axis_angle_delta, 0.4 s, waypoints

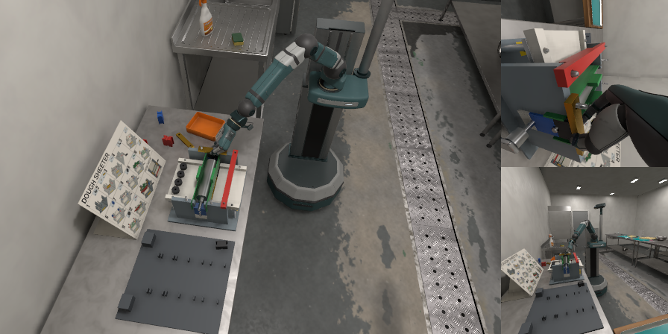R 601 -511 178, 0 -68 -73, 100 1 0, 11, tips 15 27 124, 15 63 125, 6 44 74. Base. Camera 1494 -239 1305, -59 -7 -80, -14 99 2

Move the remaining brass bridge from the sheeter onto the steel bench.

position: 0.0 0.1 2.1; gripper: 0.0; thumb: 0.1 1.5 -0.4; index: 0.3 -1.8 -0.6; middle: 0.0 0.0 -0.5
base: 0.0 0.0 0.0
